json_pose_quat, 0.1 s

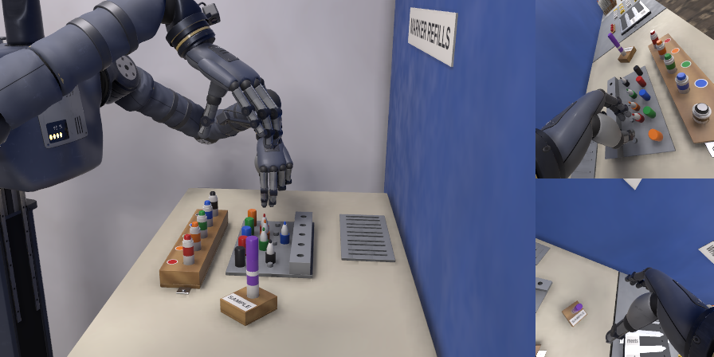R 580 -131 324, 0 0 -100, 100 0 0, 96, tips 15 -12 123, 21 106 124, 4 106 125, -13 107 122, -28 104 102. L 465 237 85, 0 0 -100, -54 84 0, 22, tips 15 -28 125, 23 -65 126, 6 -65 126, -10 -40 66, -21 -39 59. Base. Camera 945 -867 517, -38 87 -31, 92 39 -1
{"right": {"position": [0.580, -0.131, 0.324], "rotation": [0.000, -0.707, -0.707, 0.000], "gripper": 0.096, "thumb": [0.015, -0.012, 0.123], "index": [0.021, 0.106, 0.124], "middle": [0.004, 0.106, 0.125], "ring": [-0.013, 0.107, 0.122], "little": [-0.028, 0.104, 0.102]}, "left": {"position": [0.465, 0.237, 0.085], "rotation": [0.002, 0.281, -0.960, -0.001], "gripper": 0.022, "thumb": [0.015, -0.028, 0.125], "index": [0.023, -0.065, 0.126], "middle": [0.006, -0.065, 0.126], "ring": [-0.010, -0.040, 0.066], "little": [-0.021, -0.039, 0.059]}, "base": [0.000, 0.000, 0.000]}

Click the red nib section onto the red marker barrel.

{"left": {"position": [0.465, 0.232, 0.087], "rotation": [0.002, 0.344, -0.939, -0.001], "thumb": [0.015, -0.029, 0.125], "middle": [0.007, -0.065, 0.126], "little": [-0.021, -0.039, 0.058]}}
